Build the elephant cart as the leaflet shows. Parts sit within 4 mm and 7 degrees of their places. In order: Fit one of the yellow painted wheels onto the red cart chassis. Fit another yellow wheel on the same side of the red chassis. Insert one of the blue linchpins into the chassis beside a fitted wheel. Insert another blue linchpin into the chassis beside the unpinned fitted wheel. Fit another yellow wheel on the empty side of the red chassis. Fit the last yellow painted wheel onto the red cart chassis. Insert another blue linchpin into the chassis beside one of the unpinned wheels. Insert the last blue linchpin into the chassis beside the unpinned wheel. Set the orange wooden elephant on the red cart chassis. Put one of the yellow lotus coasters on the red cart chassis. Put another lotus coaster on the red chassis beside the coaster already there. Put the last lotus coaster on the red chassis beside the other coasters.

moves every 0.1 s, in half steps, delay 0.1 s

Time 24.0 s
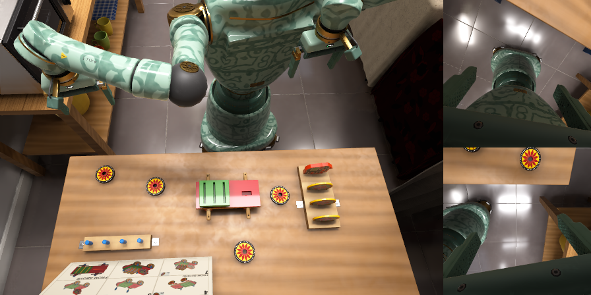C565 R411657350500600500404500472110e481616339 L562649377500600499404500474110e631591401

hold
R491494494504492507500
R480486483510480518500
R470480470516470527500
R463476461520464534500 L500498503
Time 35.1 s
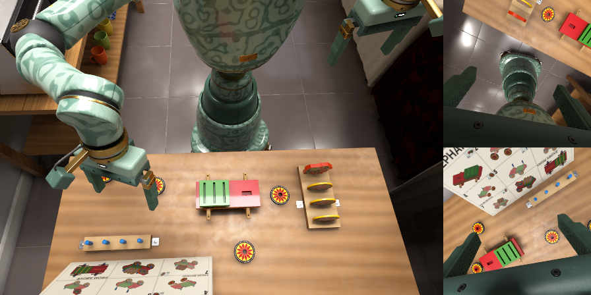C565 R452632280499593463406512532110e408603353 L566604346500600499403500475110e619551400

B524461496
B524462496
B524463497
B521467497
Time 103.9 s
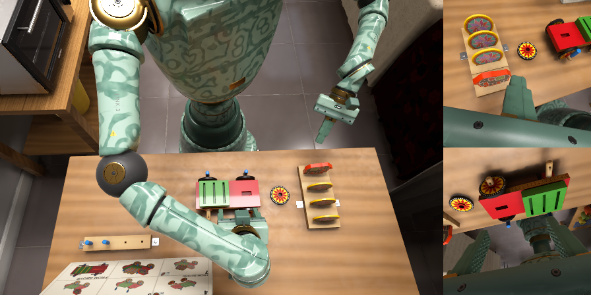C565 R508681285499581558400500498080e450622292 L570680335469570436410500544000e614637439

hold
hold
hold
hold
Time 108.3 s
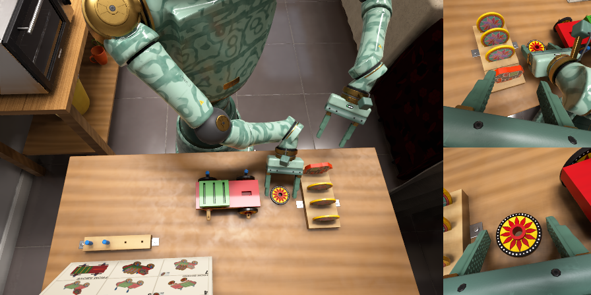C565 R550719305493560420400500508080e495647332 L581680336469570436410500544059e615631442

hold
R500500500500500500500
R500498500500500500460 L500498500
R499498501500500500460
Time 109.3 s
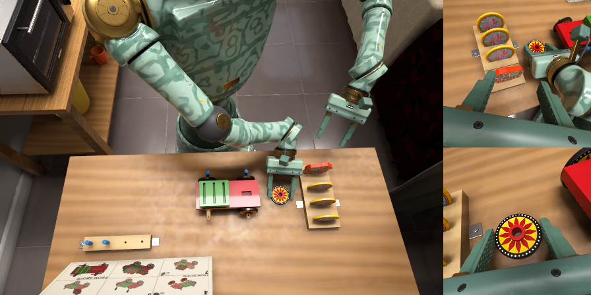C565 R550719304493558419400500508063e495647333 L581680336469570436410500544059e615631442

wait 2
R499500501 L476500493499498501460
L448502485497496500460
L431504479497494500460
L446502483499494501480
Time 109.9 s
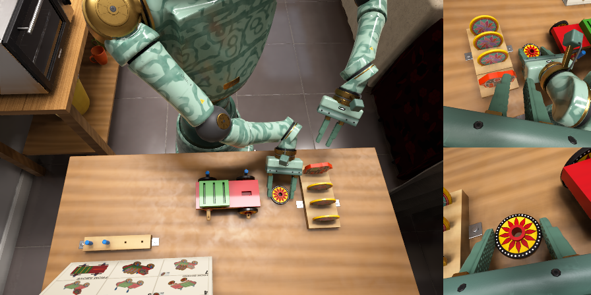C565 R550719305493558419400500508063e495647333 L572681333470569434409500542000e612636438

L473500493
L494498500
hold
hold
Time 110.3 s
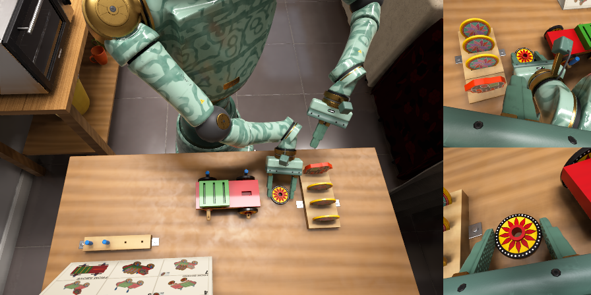C565 R550719305493558419400500508063e495647333 L569681332471569434408500540000e611638437

R493486496506496500500e479500470
R486470492513494499500e455502444
R479460485521492499500e439502431
R477456480528492500500e436492428
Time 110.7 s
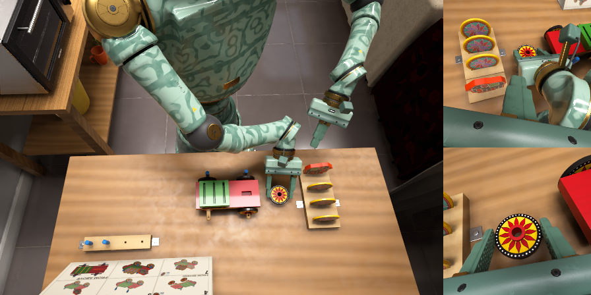C565 R547714303497566425400500504063e486648323 L569681332471569434409500540000e611638437

R483452477531494500500
R486448480533496501500
R479444482535498501500
R467444479535498501500
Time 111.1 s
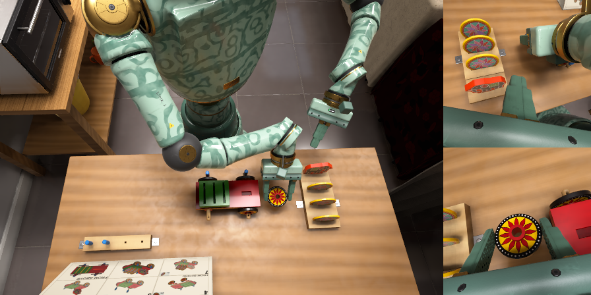C565 R543703299500583444400500500063e475642310 L569681332471569434409500540000e611638437

R450440476535500501500
R438438475535502501500e429458446 L496500499
R429438475533502501500 L476500493499498499500
R425438476530502501500 L452502486497494500500
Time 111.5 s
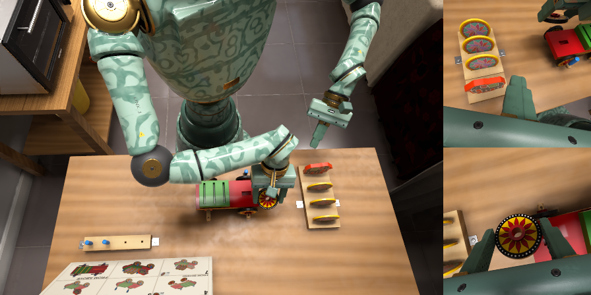C565 R533691294501593464400501500063e463636301 L568681332471569434408500540000e611638437

R425440476528502503500 L432502480497492500500
R424440475530500504500 L418504475497492500500
R424444475531500503500 L411504473496492501500
R422454473531502503500 L411504473496492501500
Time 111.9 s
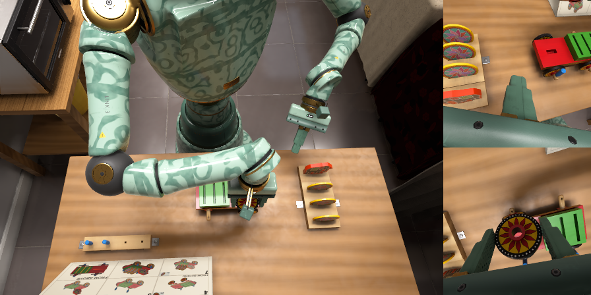C565 R514677289500599488400500500063e441625293 L550682327475567430406500534000e601652428

R421486469533500501500 L411504473496492501500
R424524466533498501500 L411504473496492501500
R433556468535498501500 L409504472496490501500
R446576475535498501500 L411506473497490500500
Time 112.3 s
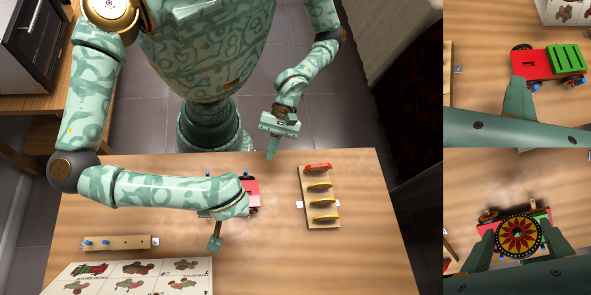C565 R500678283500600509400500500063e430622294 L532683322478565427404500529000e589660421

R463586483533498501500 L414512471497492500500
R476592490531498503500e526548517 L415516469494492500500
R484592496530498501500 L422526468494492500500
R490586499527498501500 L435532466496492501500
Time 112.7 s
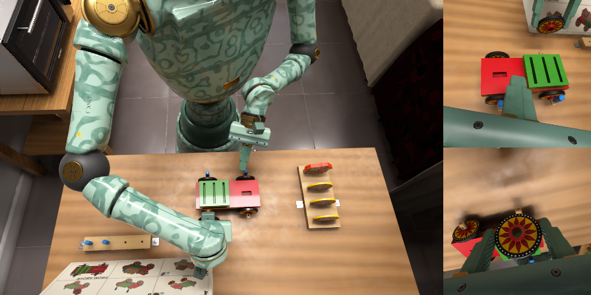C565 R492700279499592538400500498063e433633298 L511687314483562424402501522000e565670412

R497566500518498501500 L459534473e462502479
R500548500511498500500 L482534482497498500500e484498484
R501528499 L496520490
R501514499500500500500 L500506497500500500500
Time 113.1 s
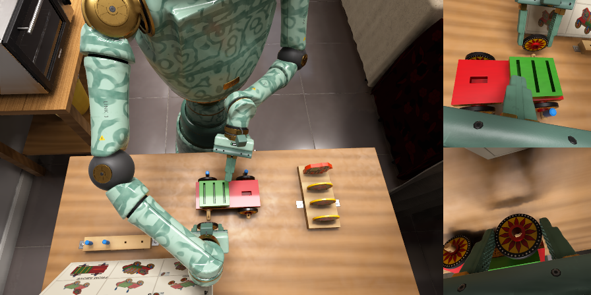C565 R491712279499588548400500497063e442639300 L505693309485561422402501519000e559670409

R499506499
hold
hold
R500498500
hold
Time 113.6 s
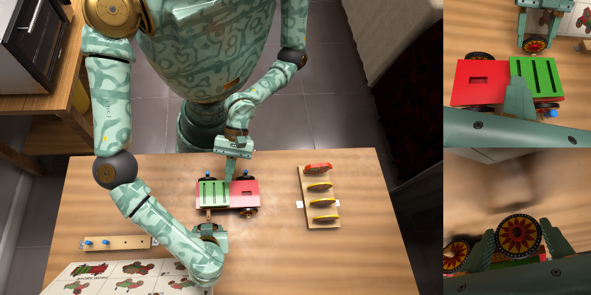C565 R491713279499588547400500497063e443639300 L505694309485561422402501519000e559670409

hold
R501498501
L501498501
hold
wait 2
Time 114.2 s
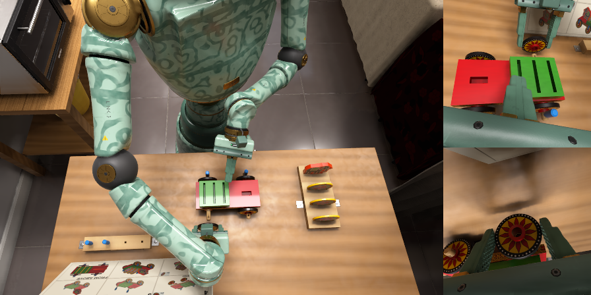C565 R491713279499588547400500497063e443639300 L505693309485561422402501519000e559670409

L496510493
L493522487
L493524487
L496522490500498500500
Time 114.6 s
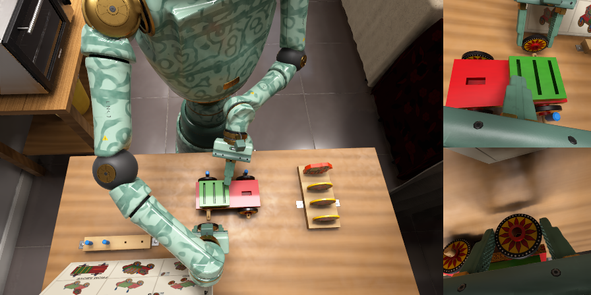C565 R491713279499588547400500497063e443639300 L504697307485561423402501519000e558670408

L499518496
L499514499
L500512500
L501514501
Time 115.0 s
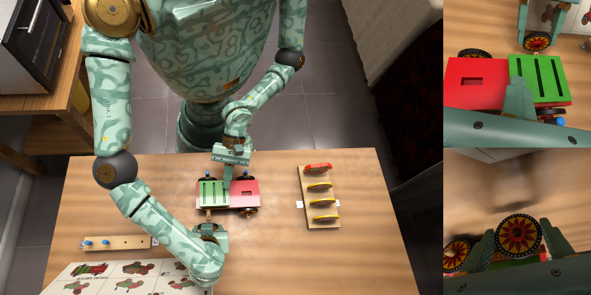C565 R491713279499588547400500497063e443639300 L504700306486561422402500518000e557670407

L501516501
L503516503503500500500
L503516503
hold
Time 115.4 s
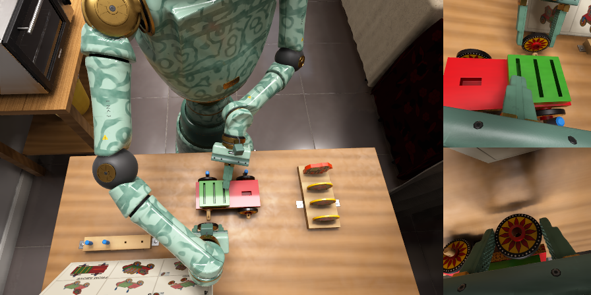C565 R491713279499588547400500497063e443639300 L504700306485560421402500518000e557670407

hold
R500504503501500501500
R501508507503500500500 L501518501
R503510508
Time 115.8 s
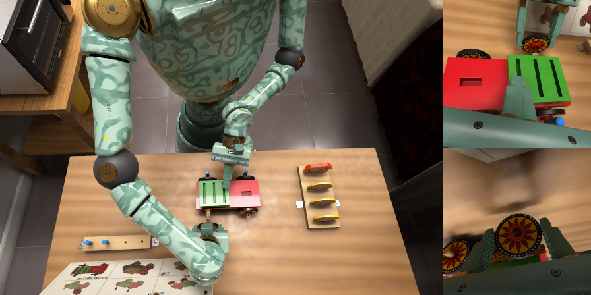C565 R491713280498588548400500497063e443639300 L504700306485560421402500518000e557670407

R501510507503498500500 L503520503
R500506508506498500500
R500502508510500501500
R500500511511500500500
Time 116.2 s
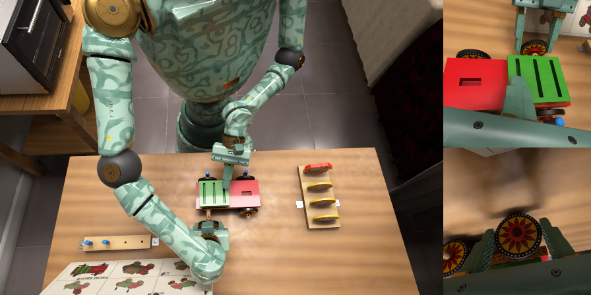C565 R491715282498586551400500496063e445640301 L503700306485559421402500519000e557670407

R500500514511500500500
R499502516510500501500
R499500518507500501500
R500500520
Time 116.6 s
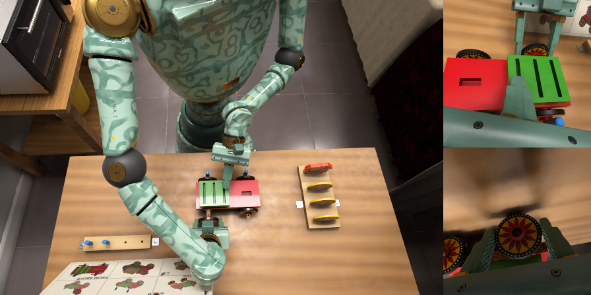C565 R492715286498581558400500496063e447641301 L503700306485559421402500519000e557670407

R499500521
R499500521
R499500518
R499500510
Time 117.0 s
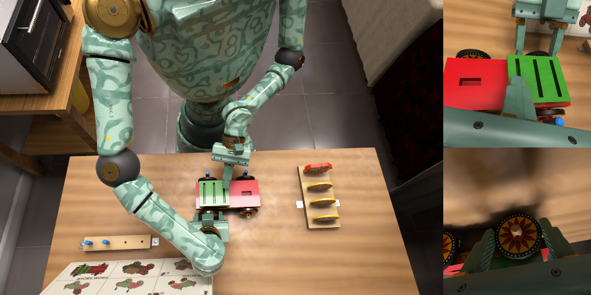C565 R491715290498581558400500496063e442642302 L503700306485559421402500519000e557670407

R500500503
hold
hold
hold
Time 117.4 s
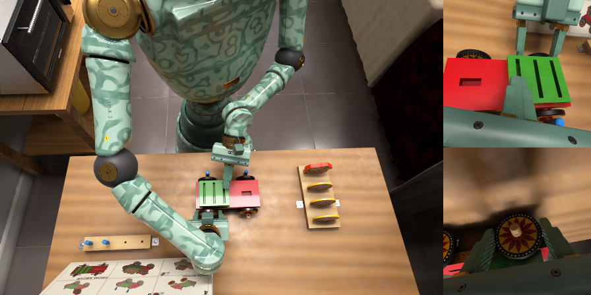C565 R491715290498581558400500497063e442642302 L503700306485559421402500519000e557670407

R500500503500500500517
hold
hold
hold
